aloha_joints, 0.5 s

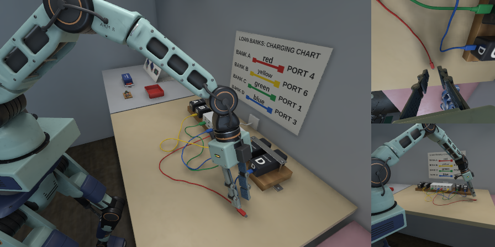R joints -8 50 -12 78 -12 38 58, 692 -71 911, 25 -28 -93, 74 67 0, 30. Torso joints 380. Base. Camera 573 -384 1368, -7 82 -56, 100 7 -3
[-0.140, 0.880, -0.207, 1.369, -0.212, 0.665, 1.015, 0.22, 0.380, 0.000, 0.000, 0.000]

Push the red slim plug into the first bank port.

[-0.134, 0.924, -0.210, 1.362, -0.211, 0.626, 1.019, 0.20, 0.381, 0.000, 0.000, 0.000]
